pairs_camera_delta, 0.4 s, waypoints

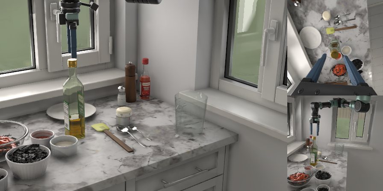R -243 -148 1614, -1 94 33, 30 32 -90, 59. Camera 710, 1 -94 -33

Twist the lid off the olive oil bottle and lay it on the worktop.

position x=-3 y=+43 z=+15 rotation rx=-0.1 ry=-0.1 rz=+0.0 grip=-9
